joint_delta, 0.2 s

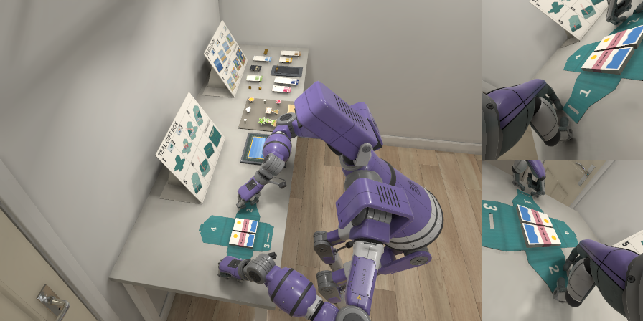R joints 93 41 -74 128 35 -76 48, 476 -42 3, 10 -6 -99, 84 54 6, 9, tips 19 30 106, 18 65 108, 6 43 74, -10 40 66. L joints 55 65 -26 116 59 -54 4, 522 269 -3, 15 3 -99, -85 52 -11, 9, tips 20 -30 106, 18 -65 108, 7 -43 74, -10 -40 66. Torso joints 314. Base. Camera 398 848 1163, 8 -70 -71, -100 -7 -4

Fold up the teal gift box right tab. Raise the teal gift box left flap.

R495514506520480509507501t499499500i501500500m500500500r500499501 L499501501498502502498501t498501500i500500499m500500500r500500501 B500500500
